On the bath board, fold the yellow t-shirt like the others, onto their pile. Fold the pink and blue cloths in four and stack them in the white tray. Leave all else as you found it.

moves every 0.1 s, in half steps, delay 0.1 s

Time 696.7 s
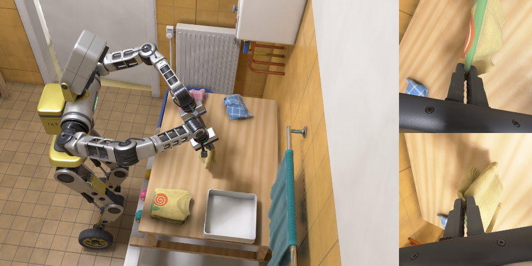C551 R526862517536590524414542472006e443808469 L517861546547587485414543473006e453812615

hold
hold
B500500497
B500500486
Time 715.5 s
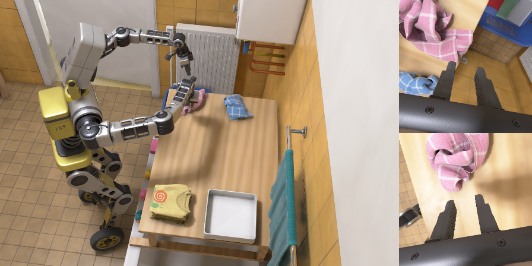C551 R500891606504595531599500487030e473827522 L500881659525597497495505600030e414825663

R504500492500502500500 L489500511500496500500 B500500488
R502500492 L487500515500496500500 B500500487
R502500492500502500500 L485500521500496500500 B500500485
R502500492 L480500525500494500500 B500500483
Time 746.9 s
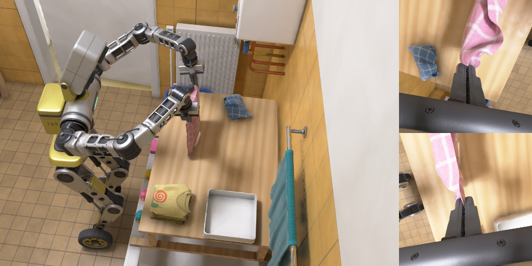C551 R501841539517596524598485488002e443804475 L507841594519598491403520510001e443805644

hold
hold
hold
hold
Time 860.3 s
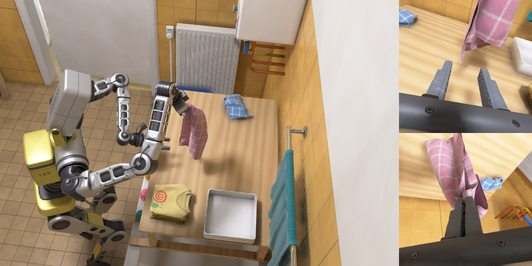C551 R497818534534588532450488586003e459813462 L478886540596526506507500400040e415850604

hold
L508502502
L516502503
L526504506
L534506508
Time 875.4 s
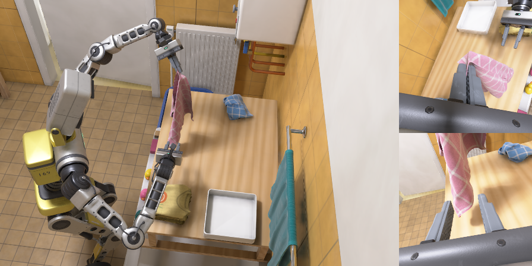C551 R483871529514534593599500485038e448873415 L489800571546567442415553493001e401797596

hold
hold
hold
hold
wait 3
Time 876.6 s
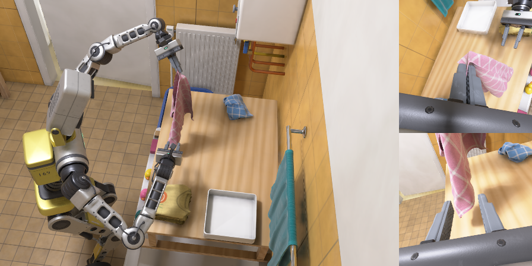C551 R484871529514534593599500485038e448873415 L489799571546567442415553493001e401797596

hold
hold
hold
hold
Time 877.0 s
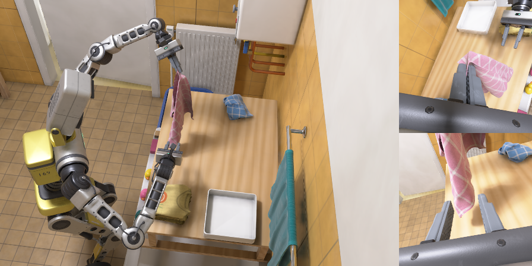C551 R484871529514534593599500485038e448873415 L489800571546567442415553493001e401797596

hold
R510498505502500500504
R519494509
R529488516504500498500
R537486522506500498500
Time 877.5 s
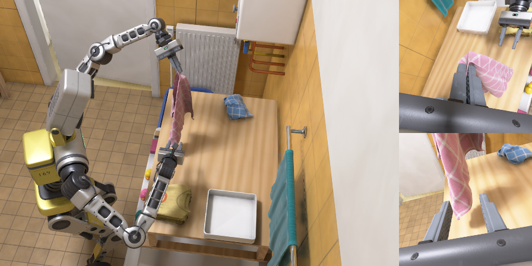C551 R488869531514532594599500485042e450874418 L489799571546567442415553493001e401797596

R539486526506500498500
R536486528506500498500
R532490528506500500500
R528492530506500500500
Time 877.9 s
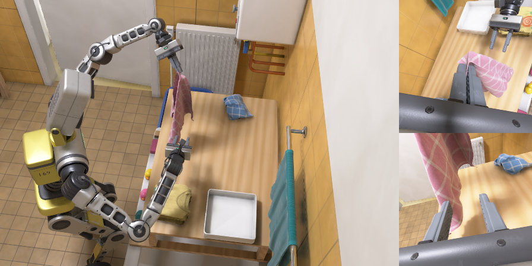C551 R496866537514528595599500485042e453875425 L489799571546567442415553493001e401797596

R524494533
R520496535504500498500
R518496537
R518498539
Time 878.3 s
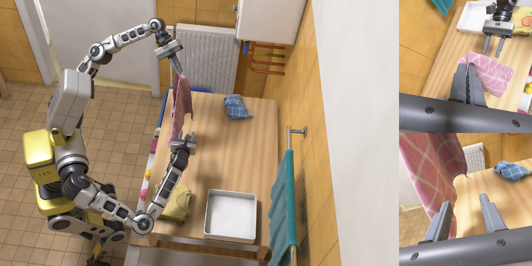C551 R500865545514525596599500486042e456876434 L489799571546567442415553493001e401797596

R516498541
R511500543
R508500537
R504500526
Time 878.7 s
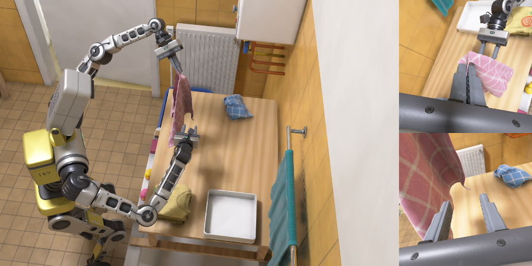C551 R502865553514525596599500486042e459875442 L489800571546567442415553493001e401797596

R503500512
hold
hold
hold
R502502508
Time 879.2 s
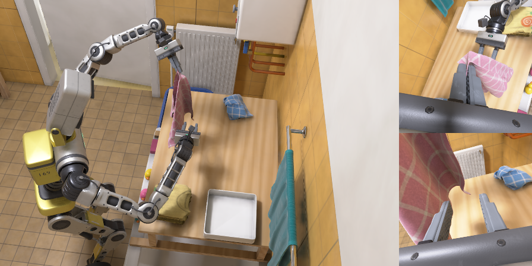C551 R503865554514525596599499485042e459874444 L489799571546567442415553493001e401797596

R503502518
R502502528
R504504534
R506506538500500502500
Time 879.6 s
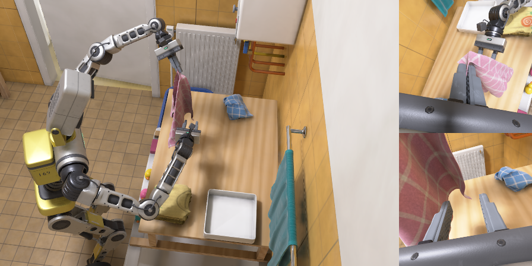C551 R504866560514525596599500486042e460874449 L489800571546567442415553493001e401797596

R504506538
R504504538
R506504536
R504504530
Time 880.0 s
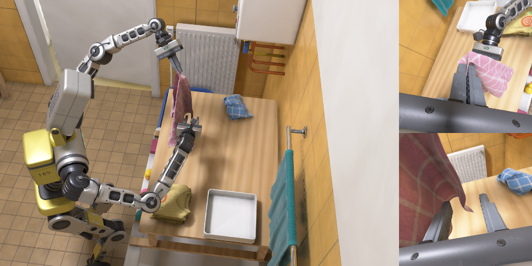C551 R505867569514526596599500486042e460873457 L489800571546567442415553493001e401797596

R503504522
R501500512
hold
hold
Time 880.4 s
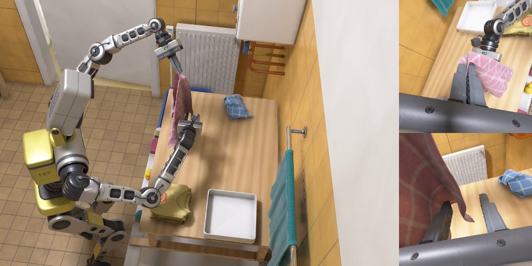C551 R505867571514526596599500486042e460873460 L489799571546567442415553493001e401797596

hold
R500500500500500500460
R500500500500500500460
R500500500500500500460
hold
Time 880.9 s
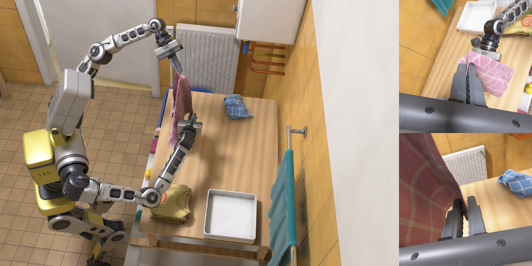C551 R505867571514526596599500486002e460873460 L489800571546567442415553493001e401797596

hold
hold
hold
hold
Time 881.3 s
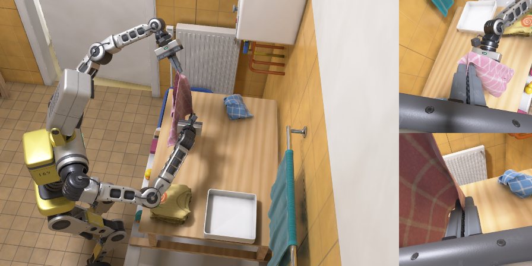C551 R505867571514526596599500486002e460873460 L489800571546567442415553493001e401797596

hold
hold
hold
hold
hold
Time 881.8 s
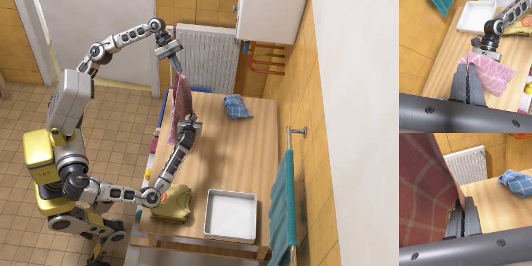C551 R505867571514526596599500486002e460873460 L489800571546567442415553493001e401797596

hold
hold
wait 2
R499498486494500502500 L502502508502498500500
R498494472486502501500 L501506516506496500500
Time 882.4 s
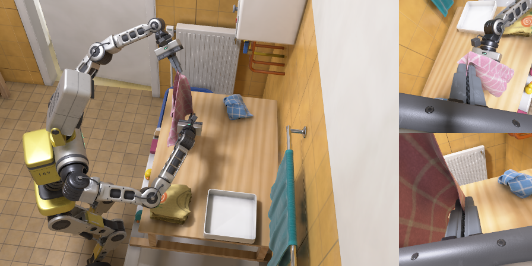C551 R505867570514527595599501486002e461872459 L490800572547567442415553493001e401797596

R497488458480502503500 L502512526510496501500
R493484449474500502500 L502514534514494501500
R493482447472498504500 L502516538514492501500
R493480451470500502500 L502516538514492499500
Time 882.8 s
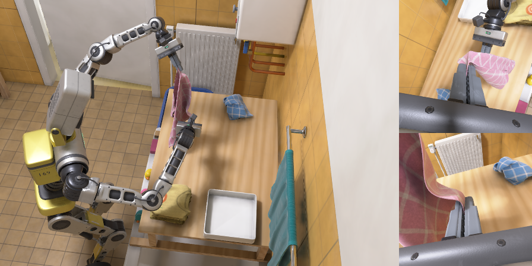C551 R504864560514544589599500485002e464864452 L490803578548572451415553494001e400797596

R494478460470500498500 L502518538514492501500
R496476466470500494500 L500518540514490503500e492494500
R496474468471500490500 L500518538514490503500e492492500
R494472470471500486500 L500516536512490503500
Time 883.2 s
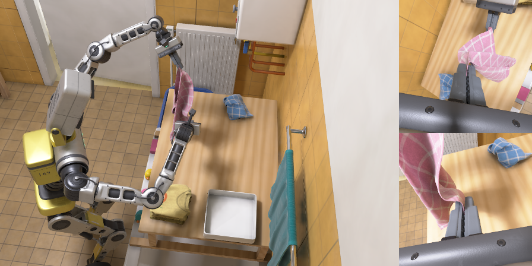C551 R503858551517563576599492485002e466854450 L490807587551578463415552493001e399796597

R494470472471500486500 L500518538512490503500
R496468474469500486500 L500518540512490503500
R495464476469500486500 L500518540512490503500
R493464480471500484500 L498520538512490503500
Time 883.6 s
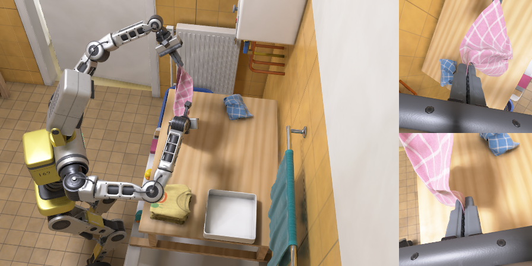C551 R501851545524577560597479489002e466842451 L490811596551582473414551492001e398796598

R493462484471500484500 L496522538514490503500e493504516
R495462488469500486500 L496522540514490505500e495508516
R494460494471498486500 L496524540510490505500e499510514
R494458498473496486500 L496526540508490506500e497510510
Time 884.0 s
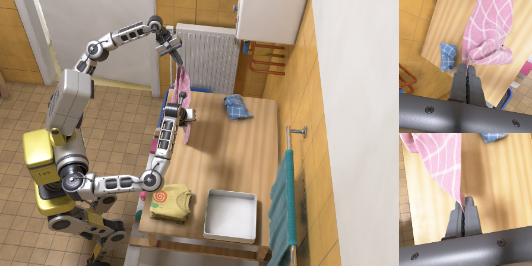C551 R500844543531584544595468494002e465831457 L490815603550585483414549490001e397798601

R492454502473494488500 L492528540508492506500
R490450503475492488500 L488530539506494506500
R486450503475492488500 L484534541504494508500
R486450503475494488500 L482534539504494508500
